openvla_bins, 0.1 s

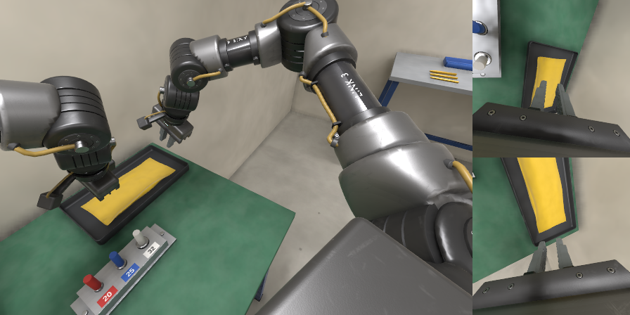R -216 -54 658, -42 46 78, -73 -69 2, 20. L -342 76 514, -42 46 78, -73 -68 1, 20. Base. Camera 587, 0 -74 -67

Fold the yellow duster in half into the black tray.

done
